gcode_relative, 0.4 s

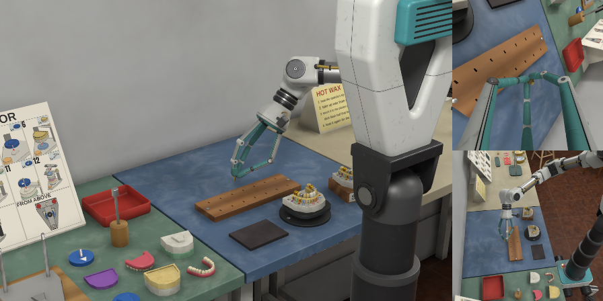R 575 -87 51, 8 61 -79, 84 39 39, 5, tips 0 -2 198, 11 4 199, -12 5 199. Base. Camera -753 878 869, 74 -52 -42, -58 -82 -1

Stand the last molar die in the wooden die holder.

G91 G1 X-43.1 Y-2.8 Z-1.3 A-6.9 B-16.2 C29.6 S0.0
